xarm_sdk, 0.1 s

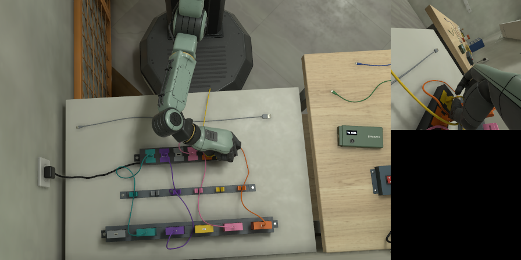R 627 48 898, 39 18 -90, 0 98 20, 2, tips 20 42 128, 24 74 131, 8 53 87, -14 48 79. Base. Camera 818 -56 2269, -20 1 -98, 6 100 0
arm.set_servo_cartesian([627.1, 48.1, 897.5, 167.7, 22.7, 175.5])
arm.set_gripper_position(14)
arm.move_thumb(19.8, 42.3, 127.9)
arm.move_index(24.1, 73.6, 130.7)
arm.move_middle(8.1, 53.1, 86.8)
arm.move_ring(-13.7, 48.2, 78.8)
base.move(0.0, 0.0, 0.0)

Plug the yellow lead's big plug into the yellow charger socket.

arm.set_servo_cartesian([623.1, 47.6, 896.4, 167.0, 22.7, 175.3])
arm.set_gripper_position(101)
arm.move_thumb(23.8, 31.3, 129.9)
arm.move_index(23.9, 77.0, 131.2)
arm.move_middle(8.1, 53.1, 89.8)
arm.move_ring(-13.7, 48.3, 79.3)
